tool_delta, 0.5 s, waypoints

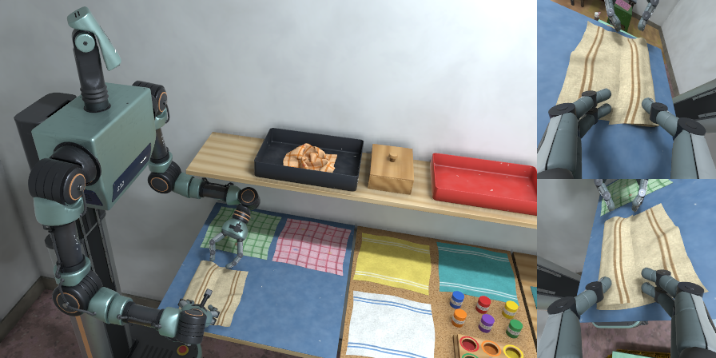R -183 1145 976, -3 61 79, 91 34 -22, 41, tips 0 -30 145, 12 28 147, -12 28 147. L -135 1146 1179, -39 61 -69, -92 -34 21, 42, tips 0 30 145, 12 -29 147, -12 -29 147. Base. Camera 1975, 1 56 83, 100 -2 0

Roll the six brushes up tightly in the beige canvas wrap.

R520482526479496476516t500490500i500510500m500510500 L520518526521495524516t500509500i500491500m500491500
